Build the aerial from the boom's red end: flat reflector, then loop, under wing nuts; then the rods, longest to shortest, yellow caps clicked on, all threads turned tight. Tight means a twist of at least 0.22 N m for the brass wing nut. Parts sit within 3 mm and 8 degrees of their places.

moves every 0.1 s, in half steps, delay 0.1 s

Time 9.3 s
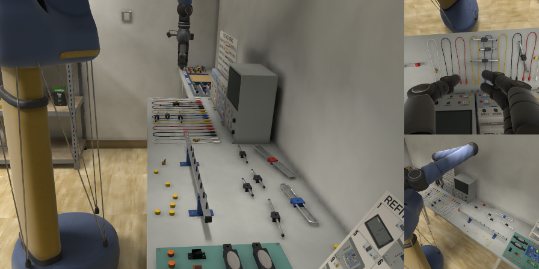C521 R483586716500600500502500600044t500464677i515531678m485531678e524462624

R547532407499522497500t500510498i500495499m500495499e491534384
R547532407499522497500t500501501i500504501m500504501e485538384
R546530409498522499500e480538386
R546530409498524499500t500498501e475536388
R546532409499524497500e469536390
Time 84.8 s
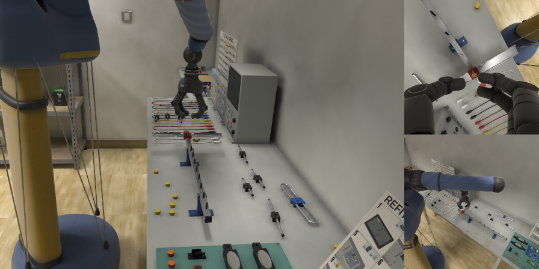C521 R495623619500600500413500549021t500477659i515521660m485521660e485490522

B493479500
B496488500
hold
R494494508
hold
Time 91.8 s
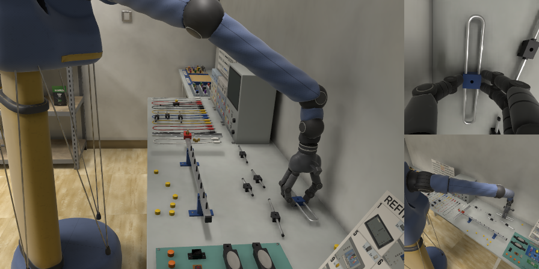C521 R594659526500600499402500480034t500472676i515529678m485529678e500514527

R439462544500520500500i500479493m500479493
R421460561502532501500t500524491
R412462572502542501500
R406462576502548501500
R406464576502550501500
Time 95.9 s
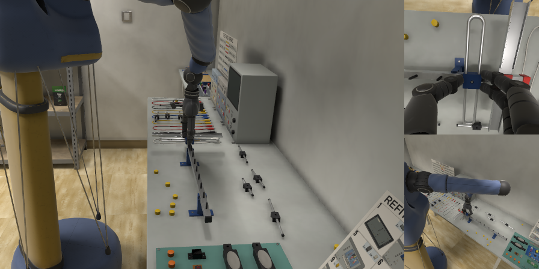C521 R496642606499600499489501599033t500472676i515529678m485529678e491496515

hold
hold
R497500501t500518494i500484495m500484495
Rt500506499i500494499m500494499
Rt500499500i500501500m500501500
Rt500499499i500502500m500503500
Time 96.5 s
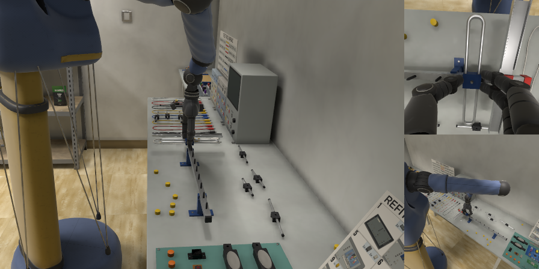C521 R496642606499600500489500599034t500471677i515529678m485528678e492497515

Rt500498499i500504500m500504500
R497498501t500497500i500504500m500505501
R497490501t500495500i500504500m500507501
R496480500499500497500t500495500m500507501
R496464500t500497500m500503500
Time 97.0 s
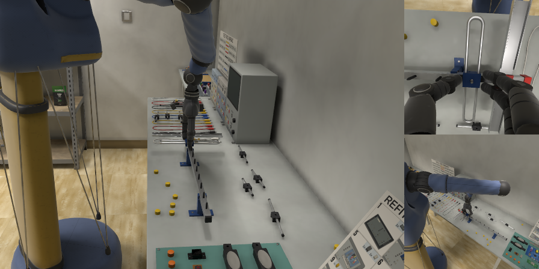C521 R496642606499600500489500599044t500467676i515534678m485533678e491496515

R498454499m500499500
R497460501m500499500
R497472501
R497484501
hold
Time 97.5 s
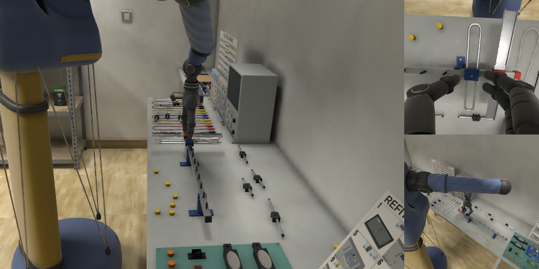C521 R496632606501600499489501599048t500464676i515535678m485535678e490491513

hold
hold
Ri500501500
Rt500492503i500508502m500508502
Rt500474506i500521504m500521504
Rt500455503i500541503m500540503
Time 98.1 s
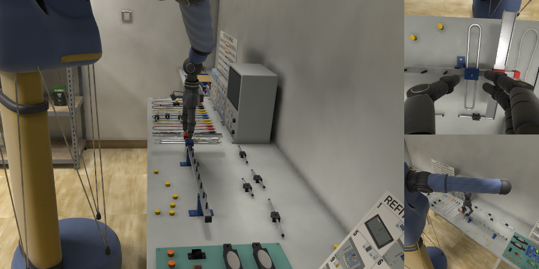C521 R496632606500600499489501599052t500462677i515537679m485537679e490492513

Rt500456497i500541499m500541499
Rt500473495i500528496
Rt500486496i500517496m500518496
Rt500493498
hold
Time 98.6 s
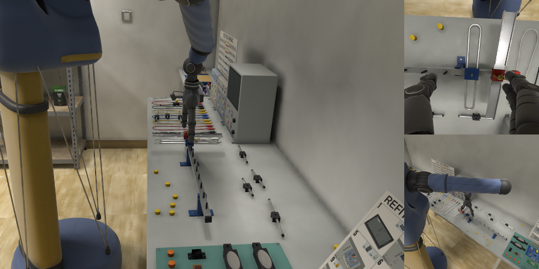C521 R496632606500600499489501599152t500410678i515585679m485586680e490492513

R496496500t500504500i500496500m500497499
R497488501503500499500t500513500i500488500m500488500
R498480506503496499500i500489500
R499478517500484500500t500510499i500490499m500490499
R503482529500470500500t500508499i500490499m500490499
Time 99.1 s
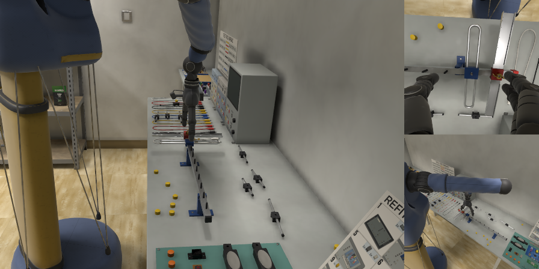C521 R496630606501600500487500599138t500418677i515579679m485580679e489490513

R507484542502450501500t500507500i500489500m500490500
R507482552502432501500t500506500i500488500m500488500
R505482562500420500500t500507500i500488500m500488500
R507482568500412500500t500507500i500488500m500489500e535550542
R509482573500410500500t500508500i500488500m500488500
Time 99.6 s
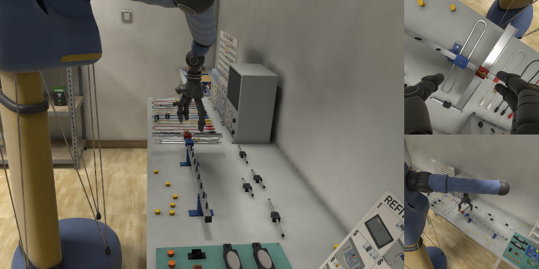C521 R498626618500600501439499579110t500430677i515562678m485563678e494499518

R510482580500402500500t500508500i500488500m500488500
R509484579498406499500t500509500i500488494m500488497
R507488577500410500500t500510500i500488489m500488491
R507494577500410500500t500510500i500487483m500487484
R507506572500410500500t500509500i500489488m500489486
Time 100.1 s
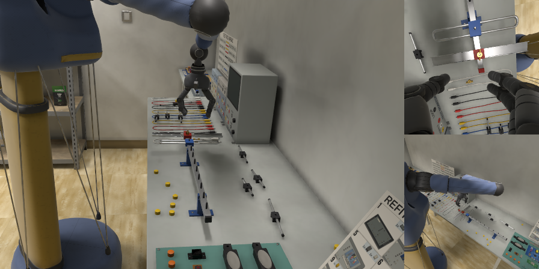C521 R501622639499600501400499504077t500443677i515542672m485544674e505515534

R508524566500410500500t500512492i500490493m500490491e528542559
R504542558501410498500t500512487i500490498m500490497e523536555
R501554544503412499500t500512484i500488500m500490499e519514543
R500562526502414501500t500511489i500495500m500489500e520488534
R499564513503414499500t500509495i500495500m500495500e521470528
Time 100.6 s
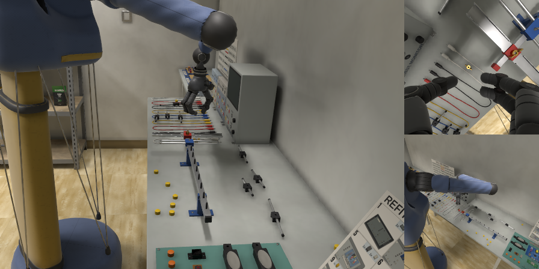C521 R503631656499600500432499426040t500462664i515524660m485526660e513526552

R498568504503416499500t500507499i500497500m500496500e520468525
R496568498503424499500t500505500i500497500e510488517
R496564498503436499500t500506500m500498500e501512509
R497558497500454500500t500507500
R496546498500474500500
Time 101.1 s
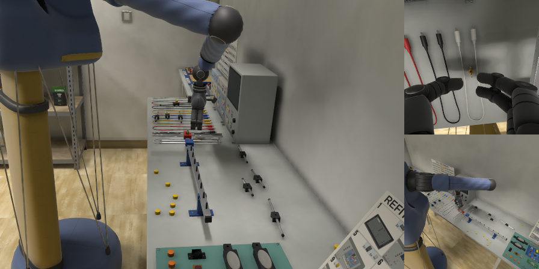C521 R504651658499600499500499400023t500473659i515519660m485519660e518522560

R496534500503488499500t500501500i500499500e491524496
R497526501t500501498i500498499m500498499
R496516498t500500499i500499500m500499500
R496504498500500500500t500502500i500501500m500501500
Ri500501500m500501500
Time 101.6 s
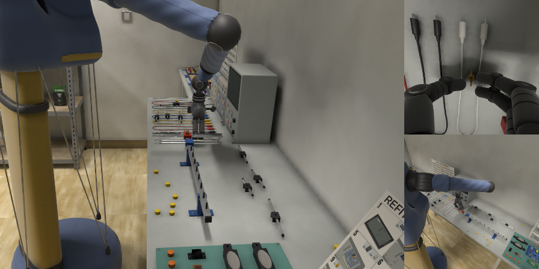C521 R504661657500600500513500401016t500478658i515518660m485518660e517528561

R497496501
hold
R499500502
R500504504
R501506507
R501506507
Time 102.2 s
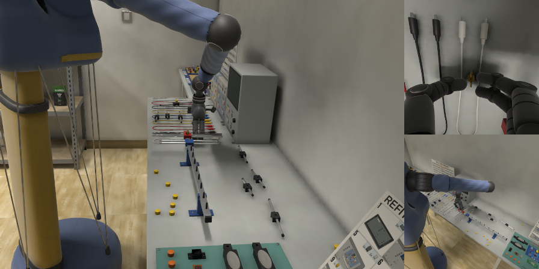C521 R504661658499600499513500401016t500480658i515518660m485518660e517528562

R500506504
R498506504
R497506501
R498506499
R498506499
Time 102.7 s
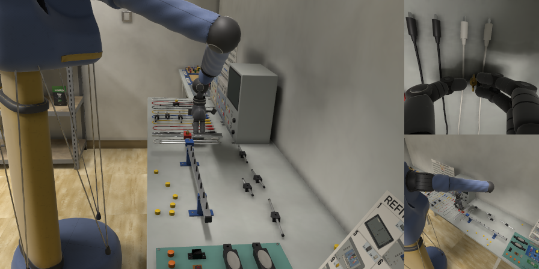C521 R505664659499600499513499401016t500480658i515518660m485518660e517530563

R497508501
R498508499
R496508498
R498496499
Rt500500501i500500501
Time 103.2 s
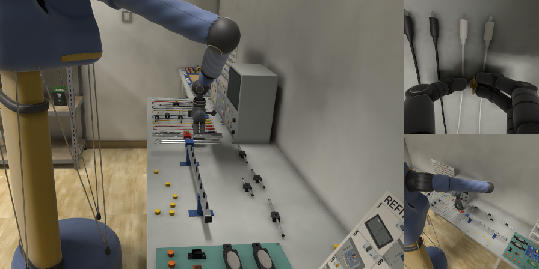C521 R505666659499600500513500401016t500480658i515519659m485519660e517531563

hold
hold
hold
hold
R496500498t500498500i500502500m500502500
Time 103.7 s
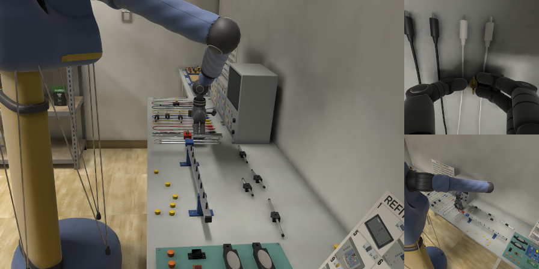C521 R505666659499600500513500401016t500480658i515519660m485519660e517531563

R496502498t500488501i500511500m500510500
R496502498t500481500i500519500m500515500
Rt500481501i500519500m500515500
Rt500484501i500515500m500511500
Rt500489502i500509500m500507500
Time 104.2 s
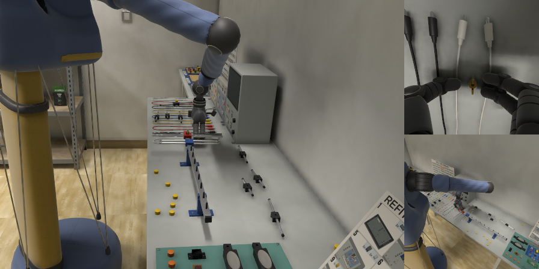C521 R505666658499600500513500401044t500466657i515534660m485531660e517531563

Rt500499504i500499500m500499500
Rt500505503i500492500m500494500
Rt500508501i500490499m500492499
hold
Rt500502500i500500501m500502501
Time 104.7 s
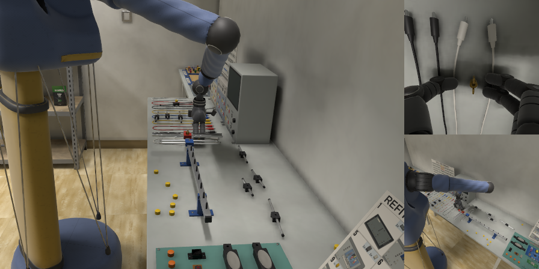C521 R505666659499600500513500401047t500463659i515534659m485532659e517531563

hold
Rt500501500
R497500497t500500501i500495500m500495500
R496492498i500492500m500492500
R496486498t500505499i500497499m500497499
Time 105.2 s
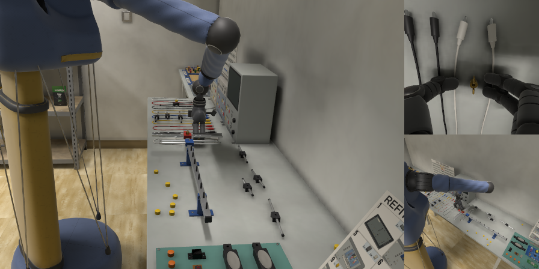C521 R505666659499600500513500401046t500464659i515532660m485532660e517531563

R499490497t500504499i500497500m500497500
R497494497t500511499i500495500m500495500
Rt500506500i500496500m500495500
Rt500504500i500495500m500496500
R498498499t500502500
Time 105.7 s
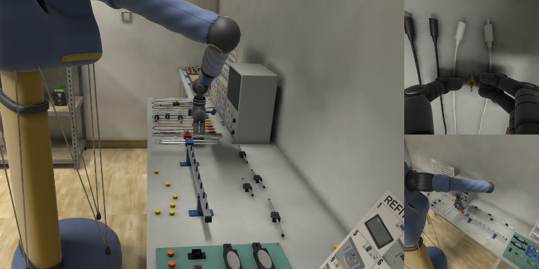C521 R505664658499600500513500401028t500473658i515524660m485524660e517530562

Rt500503500
Rt500501500i500500501
Rt500504498i500495499m500495499
R497500503t500501499i500498499m500499499
R496504505t500505498i500496498m500496498
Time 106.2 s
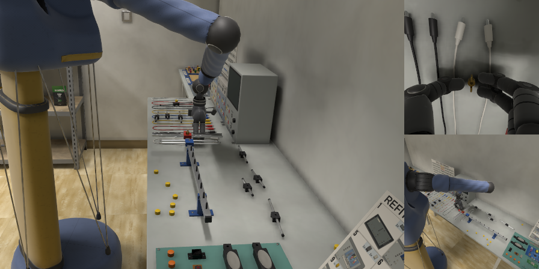C521 R505664658499600499513500401022t500476658i515521660m485521660e517530562

R497506503t500500501i500503501m500502501
R497506501i500503501
R497506501
R498506499
R498496499
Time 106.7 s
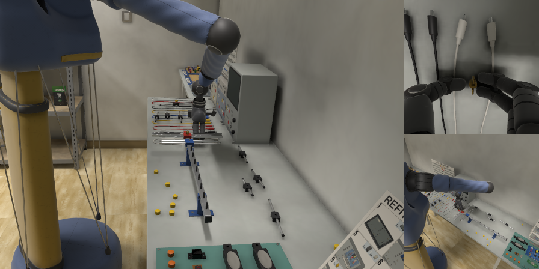C521 R505667659499600499513499401020t500477658i515521659m485521660e517531563

hold
Rt500500501
R497498501
hold
hold
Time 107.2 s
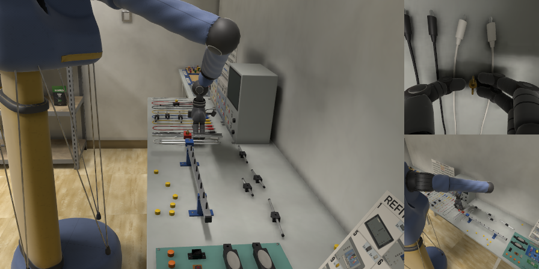C521 R505666659499600500513500401021t500477658i515521660m485521660e517531563

hold
hold
hold
hold
hold
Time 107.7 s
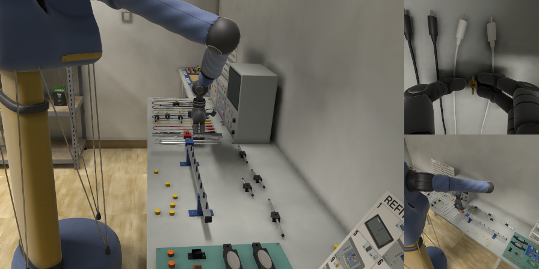C521 R505666659499600500513500401021t500477659i515521660m485521660e517531563

Rt500505500i500495500m500495500
hold
Ri500495500m500495500
Rt500503500i500495500m500495500
R498498499t500503500i500495500m500495500
Rt500504500i500495500m500495500
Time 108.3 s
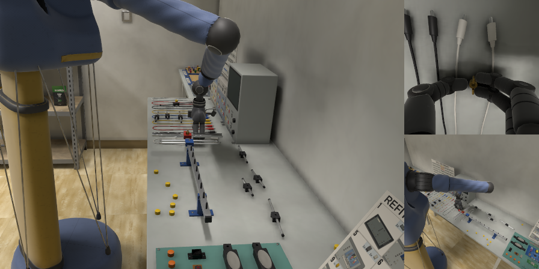C521 R505666659499600500513500401011t500482659i515516660m485515660e517531563

Rt500499500i500495500m500495500
Rt500501499i500499499m500498499
Rt500506497i500496498m500495497
Rt500510495i500494496m500493496
R497492501t500510495i500493496
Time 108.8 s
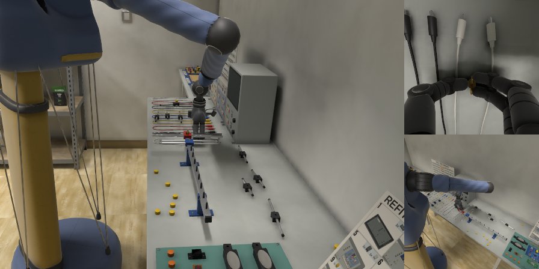C521 R505666658499600500513500401006t500483659i515512660m485512660e517531563

R498482499501500498500m500492496
R498464499
R496446500
R495428496
R495410485501502498500
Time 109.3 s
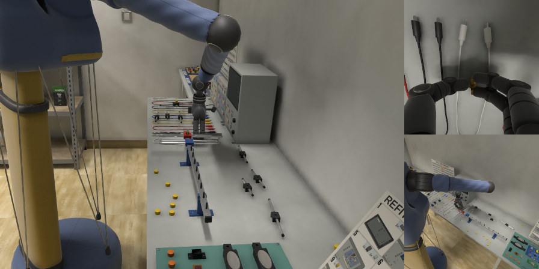C521 R505659658500600500513500401004t500484658i515511659m485512660e517528561

R492406462
R489412433500502500500
R484432407
R480456390497502501500
R478476381
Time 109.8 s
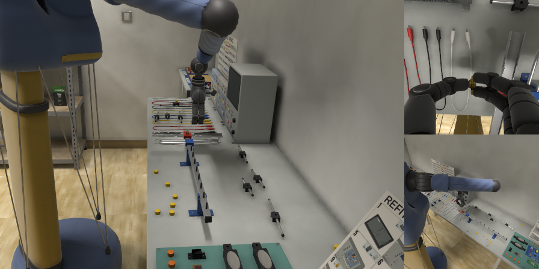C521 R503637644501600501512501401004t500484658i515511659m485512660e511514543

R479486379499502502500
R480490381
R480492386500502500500
R483502409
R490514446
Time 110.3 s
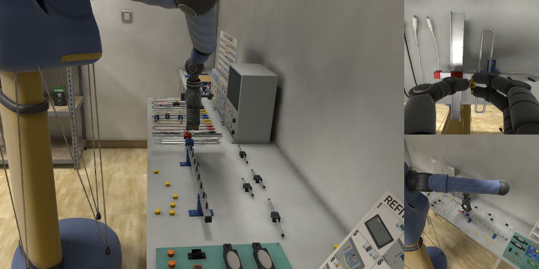C521 R497634611501600500510500400004t500484658i515511659m485512660e492496516

R495516476
hold
hold
hold
hold
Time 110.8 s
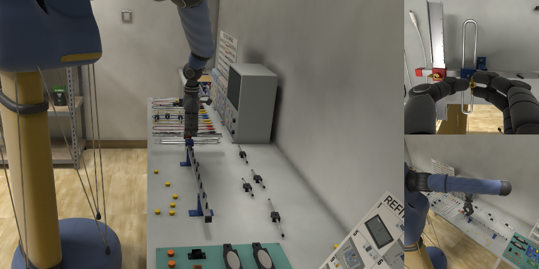C521 R497636604501600500510500400004t500484658i515511659m485512660e488493512

R498506510
R499516519
R498520514
R497516507
hold
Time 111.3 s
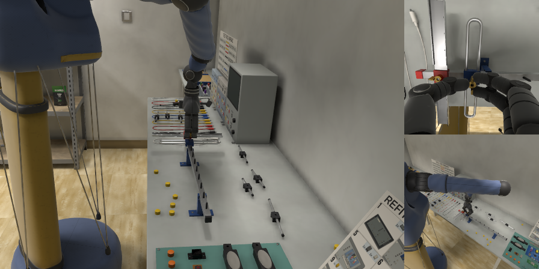C521 R497640606501600500509500400004t500484658i515511659m485512660e491496514

R496498498
hold
hold
R499500502
R500502504
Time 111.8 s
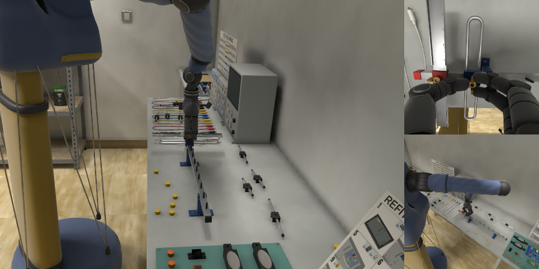C521 R496641606501600500509500400004t500484658i515511659m485512660e491496515

R499502502
R497502501
R496502500
R496502500
R497504501
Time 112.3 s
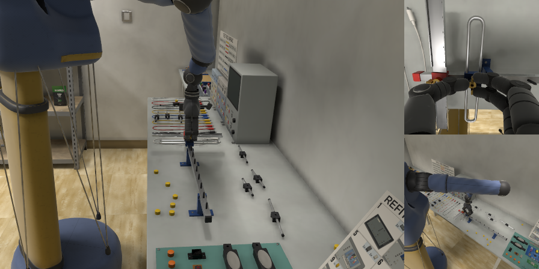C521 R497642607501600500509500400004t500484658i515511659m485512660e491497515

R497504501
R497500501t500507496i500495498m500493496
Rt500506497m500494497
Ri500496498
Ri500495498
R497498501500502500500t500507496i500494497m500492496
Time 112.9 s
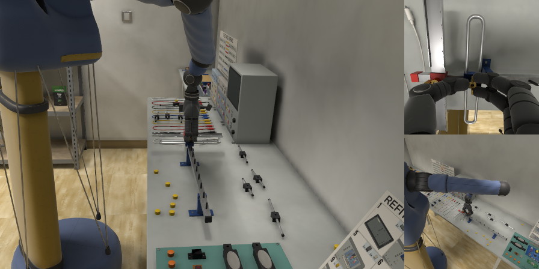C521 R497643606501600500509500400004t500485658i515511660m485512660e492497515

R497498501500514500500t500508496i500493497
R497498501500530500500
R497498501498556499500m500491496
R497496503498578499500
R497498503500590500500
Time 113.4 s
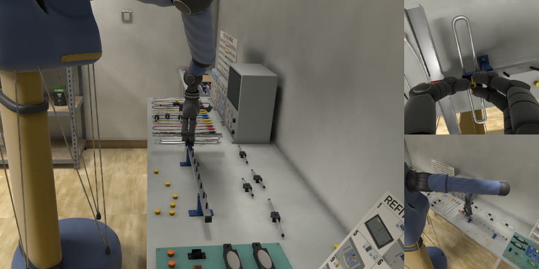C521 R497643606501600500477500403004t500485658i515510660m485513660e492497516

R497498503500592500500
R497498503498592499500
R497498503498592499500
R498498506498590499500
R498498506498594499500
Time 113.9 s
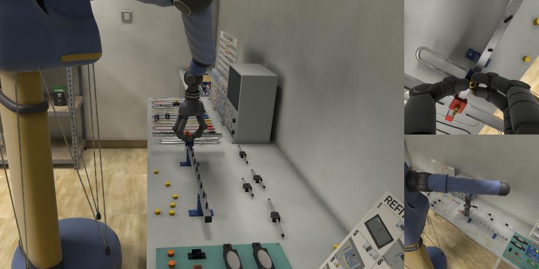C521 R497643606500600500411500454004t500485658i515510660m485513661e492497516

R498498506499596497500
R498498506499596497500
R498498506498596499500
R500498506500596500500
R500498506500596500500
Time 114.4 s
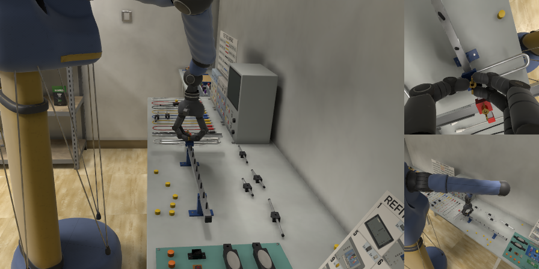C521 R497643606500600499409500542004t500485658i515510660m485513660e492497516

R500498506498596499500
R501498507498596499500
R502498505500596500500
R502496505500596500500
R502498505498596499500
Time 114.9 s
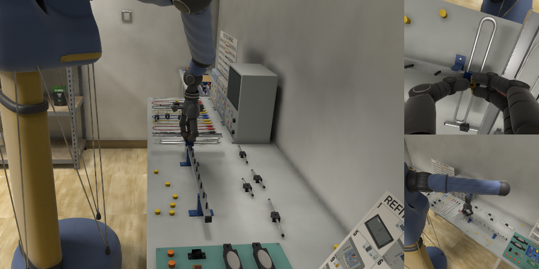C521 R496643606499600500478500598004t500484658i515510660m485512660e492497515

R502498505498596499500
R503496503500596500500
R503498503500594500500
R503498503498596499500
R504496502498596499500
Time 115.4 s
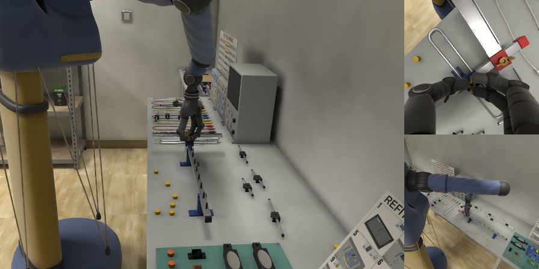C521 R496643606499600500563500578004t500484658i515509659m485512660e492497515

R502498501500596500500
R502498501500574500500
R502496501500536500500
hold
hold
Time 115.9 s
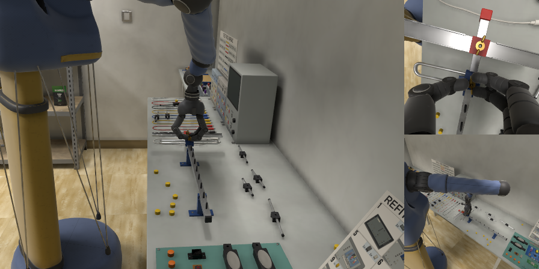C521 R496643606499600501596501527004t500484658i515509659m485512660e492497515

R500494500t500507497i500497498m500494497
R500488500500498500500t500502499i500499499m500498499
R499474502500488500500t500499500i500501500m500501500
R498460504501476498500t500498500i500502500m500502500
R496454505501460498500t500496500i500504500m500504500
